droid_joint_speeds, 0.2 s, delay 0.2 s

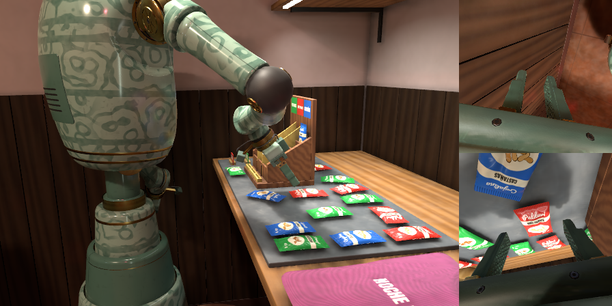R joints 21 60 -63 122 36 -96 -49, 362 -339 874, 47 -32 -82, 57 82 1, 74. L joints 5 16 -67 69 17 -103 65, 205 230 646, 16 58 -80, -57 -61 -56, 26. Torso joints 424. Base. Camera -414 -1008 1179, 62 75 -22, 77 -64 -2

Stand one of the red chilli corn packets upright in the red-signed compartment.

[0.09, -0.07, -0.22, -0.23, -0.16, 0.20, 0.05, 0.32, 0.00, 0.00, 0.00, 0.01, 0.00, -0.01, 0.00, 0.76, -0.001, 0.000, 0.000, 0.00]
